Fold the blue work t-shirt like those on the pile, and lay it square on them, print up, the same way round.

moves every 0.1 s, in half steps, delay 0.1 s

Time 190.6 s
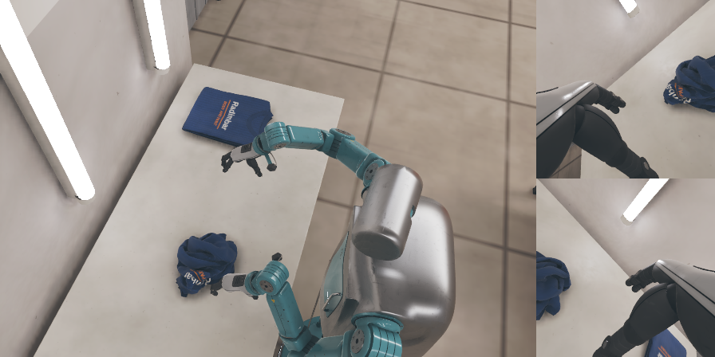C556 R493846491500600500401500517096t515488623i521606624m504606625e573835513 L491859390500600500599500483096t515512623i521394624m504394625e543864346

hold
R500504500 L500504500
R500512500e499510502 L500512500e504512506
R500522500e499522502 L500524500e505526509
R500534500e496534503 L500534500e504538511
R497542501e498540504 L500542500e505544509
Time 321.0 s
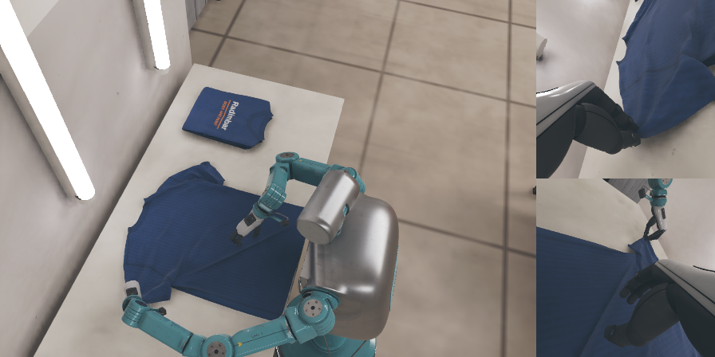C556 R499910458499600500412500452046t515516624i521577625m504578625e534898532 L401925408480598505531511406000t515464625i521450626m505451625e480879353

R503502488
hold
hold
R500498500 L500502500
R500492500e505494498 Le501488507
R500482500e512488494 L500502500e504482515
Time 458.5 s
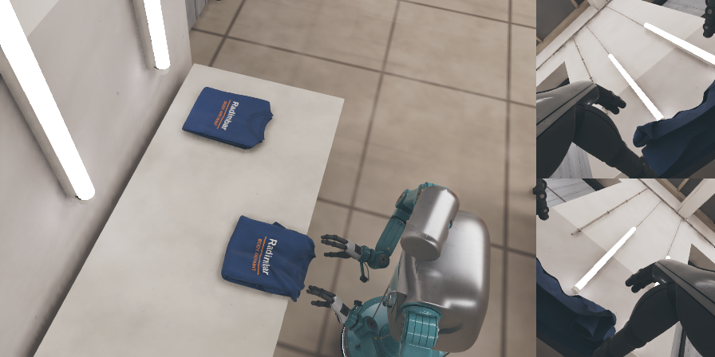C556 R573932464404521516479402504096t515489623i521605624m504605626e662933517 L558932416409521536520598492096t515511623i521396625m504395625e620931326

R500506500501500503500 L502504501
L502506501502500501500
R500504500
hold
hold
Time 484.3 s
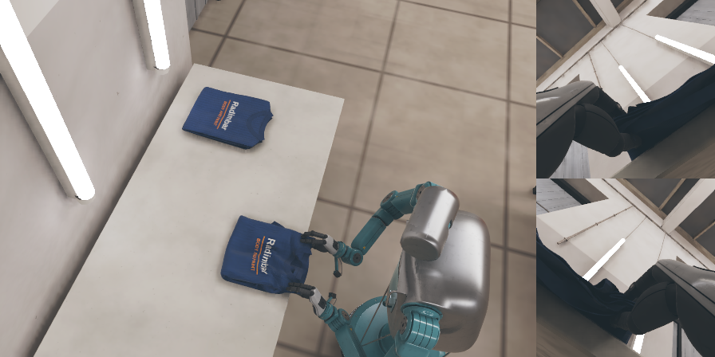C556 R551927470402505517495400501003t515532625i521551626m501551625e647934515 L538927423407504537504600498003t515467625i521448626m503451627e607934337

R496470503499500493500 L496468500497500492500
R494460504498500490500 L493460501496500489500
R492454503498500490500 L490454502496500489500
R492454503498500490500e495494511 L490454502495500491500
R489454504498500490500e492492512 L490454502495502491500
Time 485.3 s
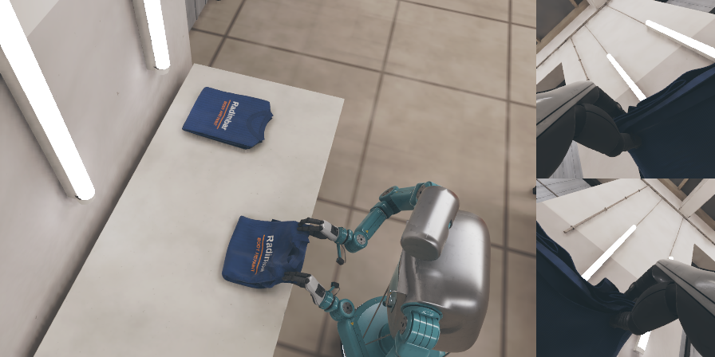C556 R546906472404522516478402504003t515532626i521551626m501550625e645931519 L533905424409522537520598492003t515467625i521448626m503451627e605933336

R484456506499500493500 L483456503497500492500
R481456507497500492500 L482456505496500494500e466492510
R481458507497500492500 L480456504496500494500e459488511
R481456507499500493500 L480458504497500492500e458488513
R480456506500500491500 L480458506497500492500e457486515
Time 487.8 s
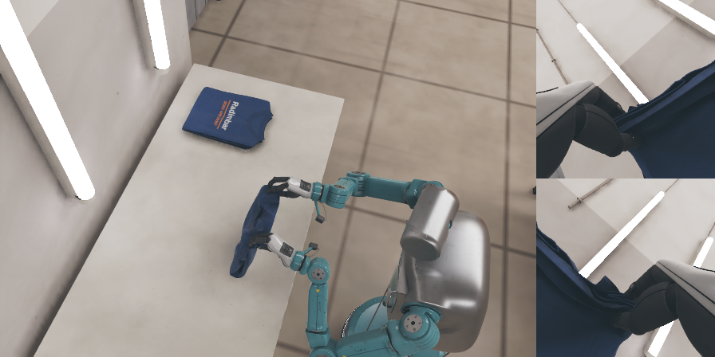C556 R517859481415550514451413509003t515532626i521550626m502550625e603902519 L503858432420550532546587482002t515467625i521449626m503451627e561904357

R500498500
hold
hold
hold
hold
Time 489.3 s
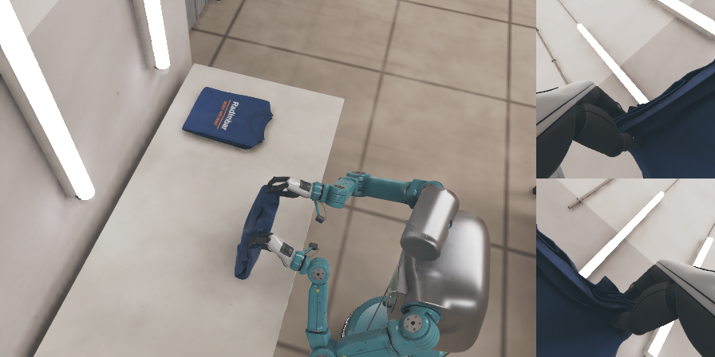C556 R517858481415550514451413509003t515532626i521550626m502550625e603902519 L503858432419550533546587482002t515467625i521449626m503451627e561904357

hold
hold
hold
hold
hold
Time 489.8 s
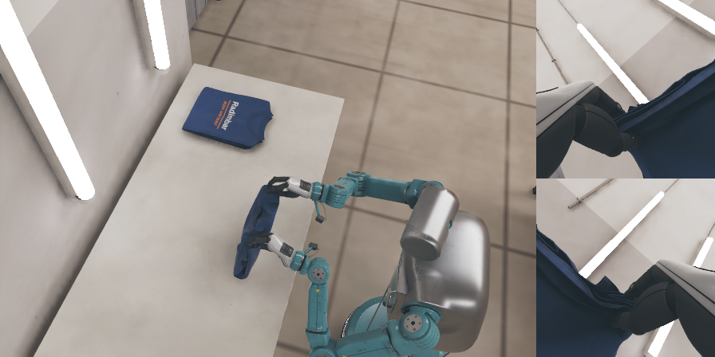C556 R517858481415550514451413509003t515532626i521550626m502550625e603902519 L503858432419550533546587482002t515467625i521449626m503451627e561904357

hold
hold
hold
hold
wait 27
R500494500e502504487 L500494500e504500506
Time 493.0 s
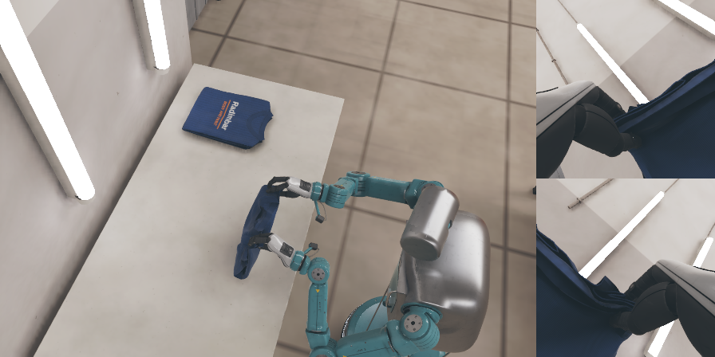C556 R517858481415550514451413509003t515532626i521550626m502550625e603902519 L503858432419550533546587482002t515467625i521449626m503451627e561904357

R503480499e503510466 L503480499e516502523
R505464498e508502451 L505462498e526496537
R505450498e509488444 L505450498499500502500e529484541
R503442499501502503500e506478445 L503442499e527474540
R499450502e508474455 L498450499e524470534
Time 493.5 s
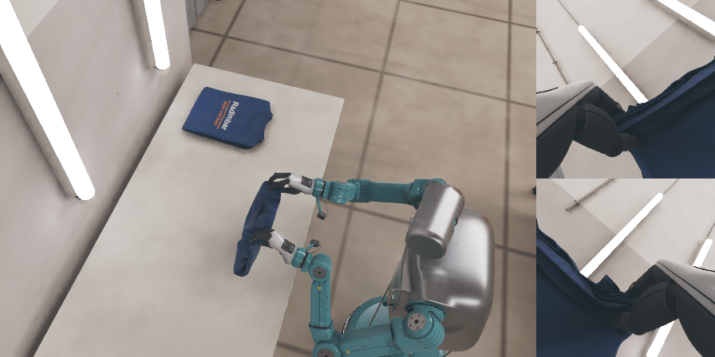C556 R518849480414550514451413509003t515532626i521550626m502550625e604900506 L504849432419549533545587481002t515467625i521448626m503451627e567901365

R497458501500500500500e511472463 L497460501e524470525
R497464501e512470466 L499464502e525470521
R500462500e512470461 L500462500e526470524
R497470501e515474460 L498470499e529474523
Re516486461 L496486500501500498500e529486523
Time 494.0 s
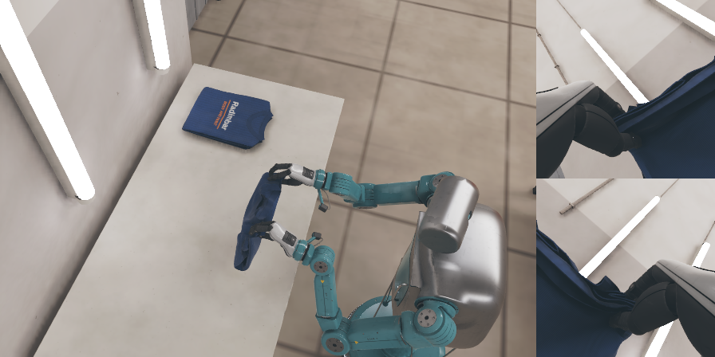C556 R517838480414549514451413509003t515532626i521550626m502550625e607892496 L504838432419549532545587481002t515467625i521448626m503451627e574893372

R497500501 Le518498518
hold
R499500502501500498500
hold
hold
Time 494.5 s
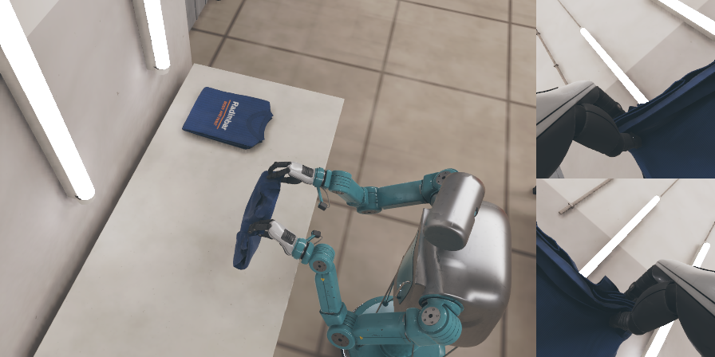C556 R517838481415550515451413508003t515532626i521550626m502550625e609892494 L503837432420550533546587482002t515467625i521448626m503451627e576893374

hold
L500500500
B502497500
B505491500
R499500502 B508485500
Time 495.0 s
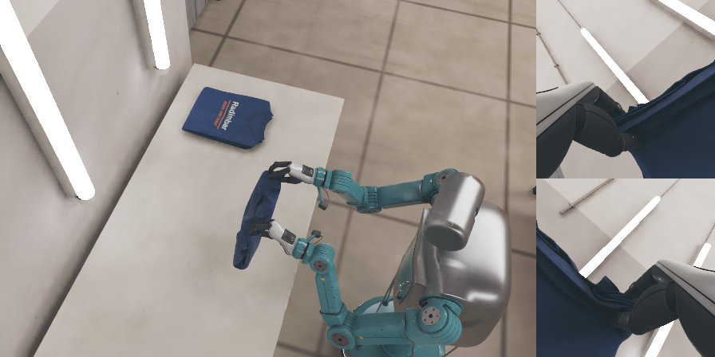C556 R517837481415550515451413508003t515532626i521550626m502550625e608892496 L503837432420549533546587482002t515467625i521448626m503451627e575893376

B511479500
B514473500
B517467500
B520462500
B522458500
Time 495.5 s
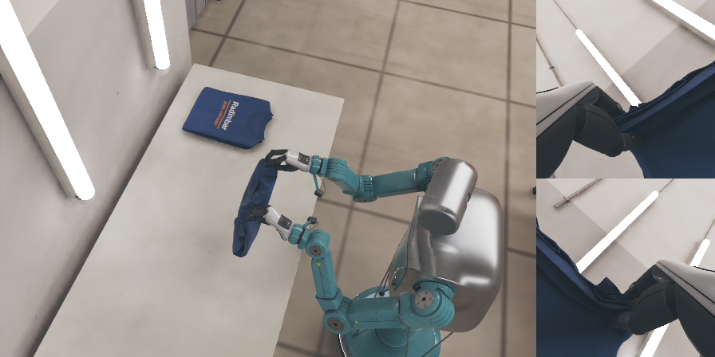C556 R513837497415550515451413508003t515532626i521550626m502550625e604892513 L500837448420550533546587482002t515467625i521448626m503451627e572893393

B524453500
B526449500
B528446500
L499500502 B530444500
B531441500
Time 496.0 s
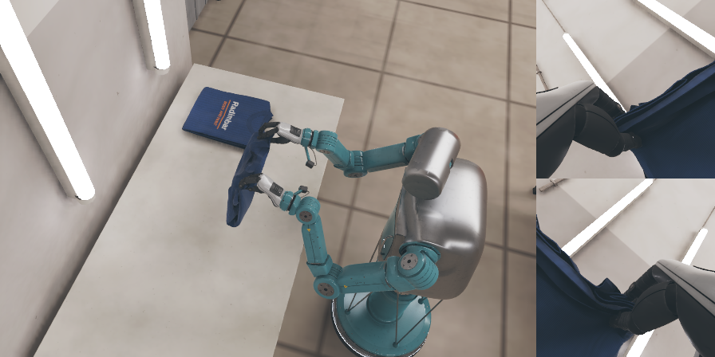C556 R507837528415550515451413508003t515532626i521550626m502550625e598892545 L493837479420550533546587482002t515467625i521448626m503451627e565893425

B532439500
B532438500
B533438500
B533438500
B532438500
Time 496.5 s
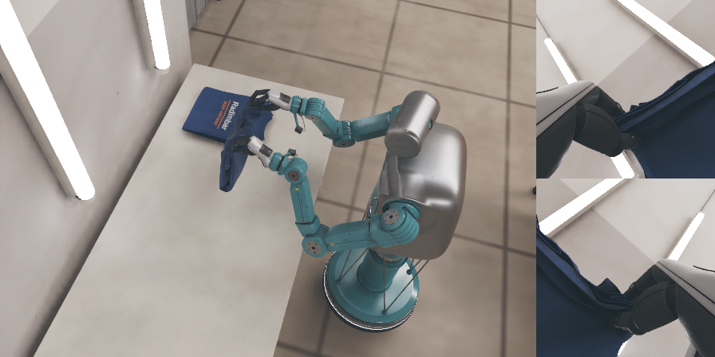C556 R499837566415550515451413508003t515532626i521550626m502550625e589892583 L485837517420550533546587482002t515467625i521448626m503451627e557893463

B531440500
B530442500
B529444500
B528447500
B526451500
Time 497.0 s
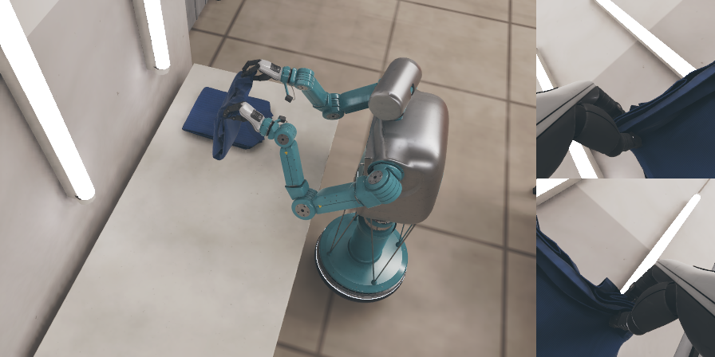C556 R491837602415550515451413508003t515532626i521550626m502550625e582892619 L477837553420550533546587482002t515467625i521448626m503451627e549893499

B523455500
B521460500
B519465500
B516470500
B513475500
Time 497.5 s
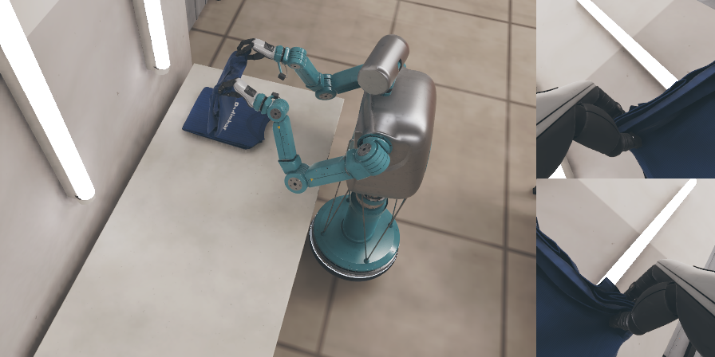C556 R485837628415550515451413508003t515532626i521550626m502550625e577892642 L472837579420550533546587481002t515467625i521448626m503451627e544893522

B509481500
B506487500
B503494500
hold
hold
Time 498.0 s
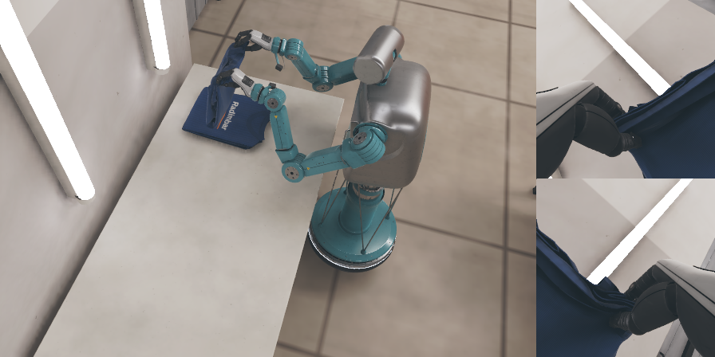C556 R484837636415550515451413508003t515532626i521550626m502550625e576892649 L470837587420550533546587481002t515467625i521448626m503451627e543893529

hold
hold
hold
hold
hold
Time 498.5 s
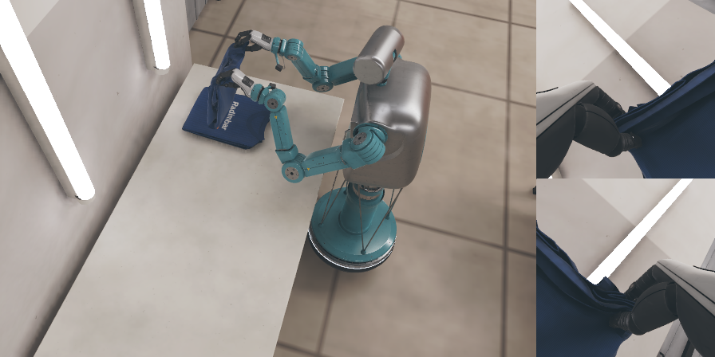C556 R484837636415550515451413508003t515532626i521550626m502550625e576892649 L470837587420550533546587482002t515467625i521448626m503451627e543893529

hold
hold
hold
hold
hold
hold
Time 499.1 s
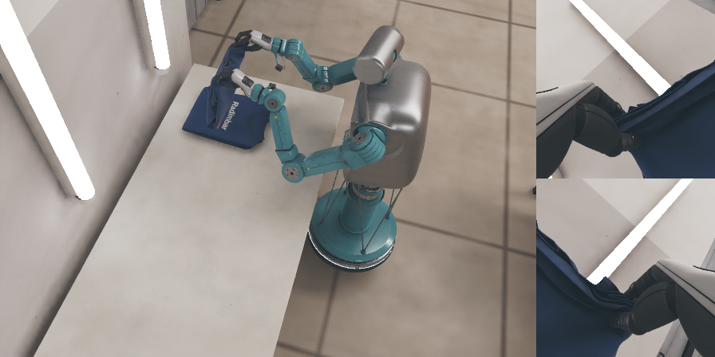C556 R484837636415550515451413508003t515532626i521550626m502550625e576892649 L470837587420550533546587482002t515467625i521448626m503451627e543893529

hold
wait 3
R494500504 L493500505
R485500508e496488518 L484500510e488488492
R476500513e495480533 L476500513e481480484
R471502515e493476537 L471502515e480476481
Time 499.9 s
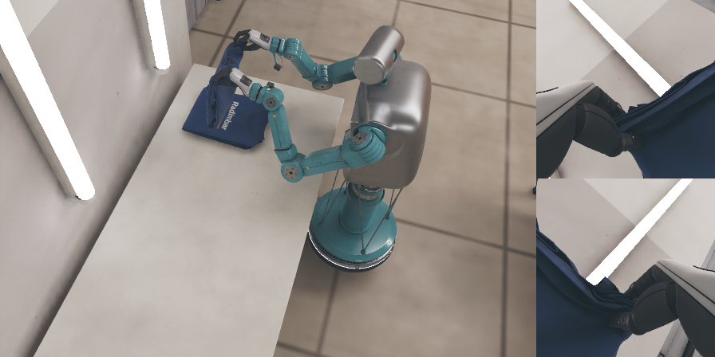C556 R482837637415550515451413508003t515532626i521550626m502550625e575891650 L468837588419550533546587482002t515467625i521448626m503451627e542892529

R470502517e493476537 L470504517e479474483
R470502517e494474535 L470504517e481474484
R471504515e495474533 L471506515e484474488
R471504515e497474530 L471506515e487480496
R471504515e496476527 L471508515e487480498
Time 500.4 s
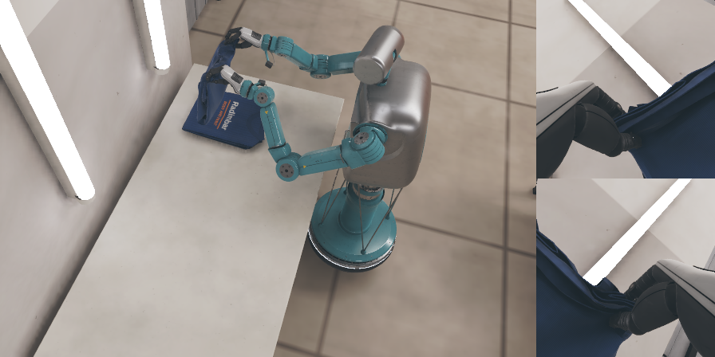C556 R473838641415550515451413508003t515532626i521550626m502550625e573883661 L459839593419550532546587482002t515467625i521448626m503451627e536884524

R473506514e496480518 L472506513e487478496
R474506512e496480513 L474508512e491482500
R474504512e495478515 L474508512e494488508
R474506512e494482508 L474508512498500499500e491484505
R474508512e494490499 L474510512e489480499
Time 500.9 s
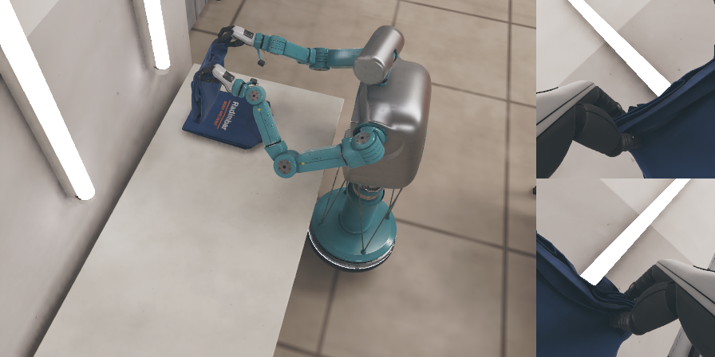C556 R465840645415550515451413508003t515532626i521550626m502550625e572878665 L451841596420550532546587481002t515467625i521449626m503451627e534879525

R475510510e494494495 L475512510e493484501
R476510508e494494495 L478514509e497492507
R478512509 L477516511
R478516509 L476518508
R478520509 L476520508
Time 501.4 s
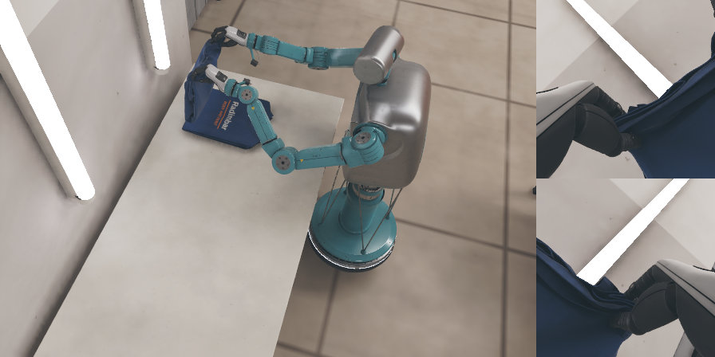C556 R459844647415550515451413508003t515532626i521550626m502550625e570876664 L445845599420550532547586481002t515467625i521449626m503451627e533877527

R478520509 L478524509
R478522509 L480524508
R479524507 L479526507
R480526506 L480528506
R481526507 L481530507
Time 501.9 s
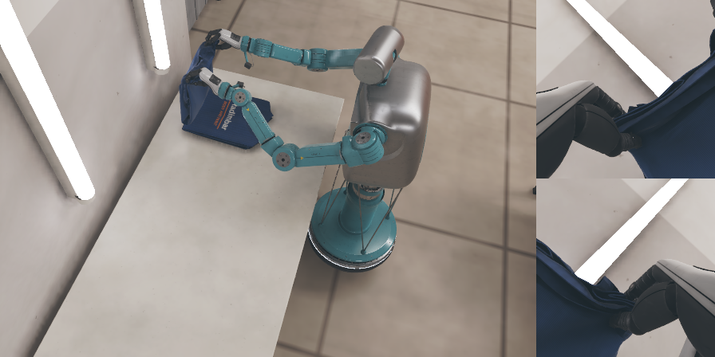C556 R452850650415550515451413508003t515532626i521550626m502550625e569877661 L439852601420550532546586481002t515467625i521448626m503451627e533877531

R484522506 L484526506
R489518504 L489518504
R495510502 L495510502
hold
hold
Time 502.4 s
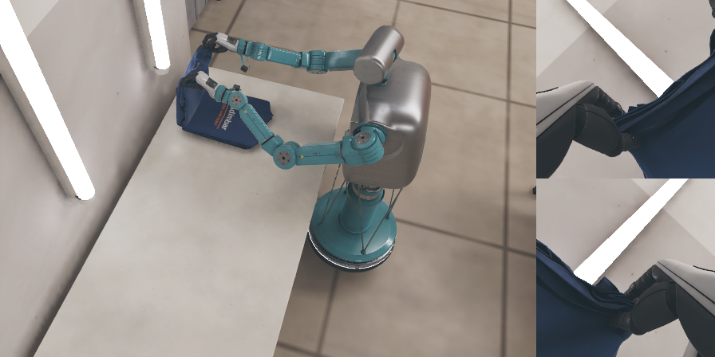C556 R450854650415550515451413508003t515532626i521550626m502550625e569877659 L436856602420550532546586481002t515467625i521449626m503451626e534878533

hold
hold
hold
hold
hold
hold
